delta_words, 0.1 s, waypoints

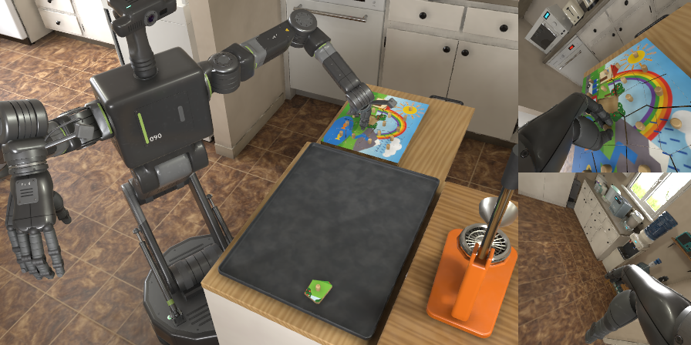R -402 642 535, 0 100 0, 14 0 -99, 96, tips 15 -12 123, 21 106 124, 4 106 125, -13 107 122, -28 104 102. L 284 1097 1390, -1 100 2, -26 2 -97, 5, tips 15 -35 124, 23 -53 125, 6 -56 125, -10 -42 58, -22 -42 52. Base. Camera 1102, -6 68 73, 100 8 0

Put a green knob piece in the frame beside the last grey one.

R near 1 ccw 1 L up 1 ccw 1 close 5t500493498i499503499m500503499r500500500l501501501 B500500500
